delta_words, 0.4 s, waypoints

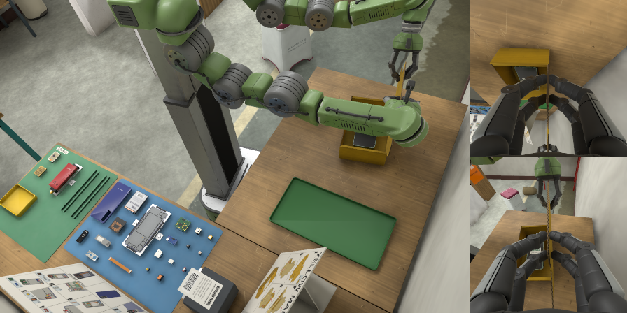R 338 859 744, 24 58 78, 94 5 -33, 0, tips 18 -8 147, 18 8 147, -18 11 147, -18 -7 147. L 415 960 962, -17 87 -47, 94 0 -34, 0, tips 18 5 147, 18 -8 146, -18 -7 147, -18 7 146. Base. Camera 1128, -14 80 58, 98 17 0

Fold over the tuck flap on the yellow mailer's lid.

R left 12 down 5 away 9 tipnear 5 tipright 16 open 1t500516491i500475485m500474487r500524485 L up 1 tipaway 0t500484491i500523487m500523488r500480488 B500500500
